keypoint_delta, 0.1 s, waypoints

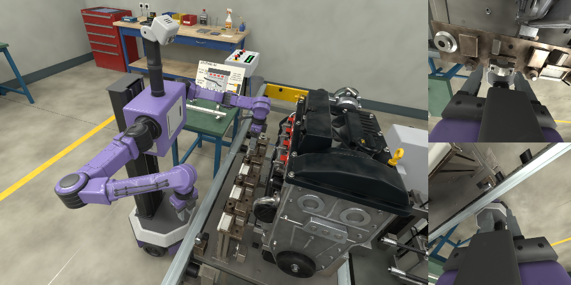R -76 745 493, 0 100 1, -69 0 -72, 30. L 241 698 897, 0 100 0, -35 0 -94, 70. Base. Camera 920, 3 62 78, 100 -5 0

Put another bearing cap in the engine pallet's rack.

R500500501500499499500499499 L509476523499500502500499502 B500500500
